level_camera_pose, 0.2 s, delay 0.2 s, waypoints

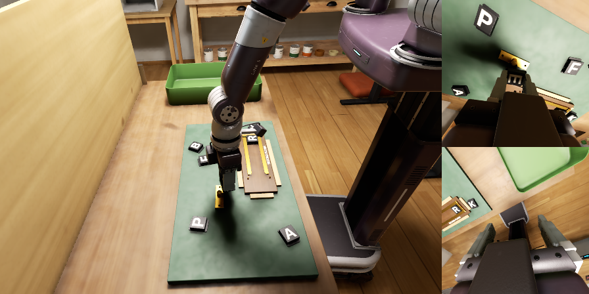R 171 330 918, -1 100 1, 28 0 96, 94. L -4 502 445, -1 100 -1, -23 1 97, 35. Base. Camera 1431, -2 66 75, 100 4 0
R543583480499600501528500596094 L499625361499600499477501597035 B500500500

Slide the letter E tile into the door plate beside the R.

L514625364499600500413499549024
